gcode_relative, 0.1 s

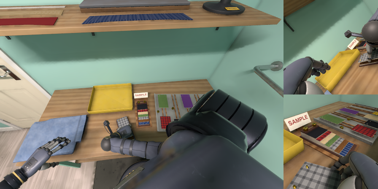R 410 -156 35, 51 -19 -84, -34 -94 0, 51, tips 16 2 125, 15 91 126, 6 45 62, -10 43 56, -22 41 51. L 451 176 190, 18 -46 -87, -30 81 -50, 96, tips 15 12 123, 21 -106 124, 4 -106 125, -13 -107 122, -28 -104 102. Base. Head -42 52. Camera 106 -50 795, 46 -41 -79, -67 -74 0

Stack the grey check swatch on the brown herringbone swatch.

T1 G91 G1 X-0.3 Y-0.1 Z-2.4 A0.0 B0.0 C0.0 S35.8
